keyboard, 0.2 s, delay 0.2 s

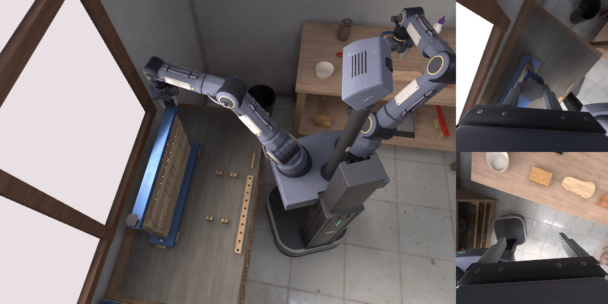R 618 1117 995, 0 100 0, 98 0 21, 110. L -357 1098 804, 0 100 0, 97 0 26, 44. Base. Camera 1517, -8 89 45, 100 9 0

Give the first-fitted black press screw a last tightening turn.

L> e3 x10
